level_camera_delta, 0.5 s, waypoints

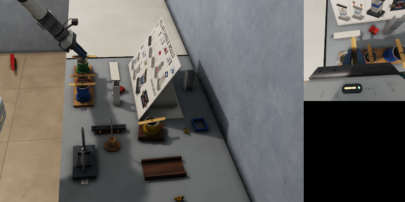R -255 894 1445, 64 76 7, 12 -1 -99, 15. Base. Camera 1821, 4 62 78, 100 -6 0

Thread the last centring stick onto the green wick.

R481522535501497501485 B500500500
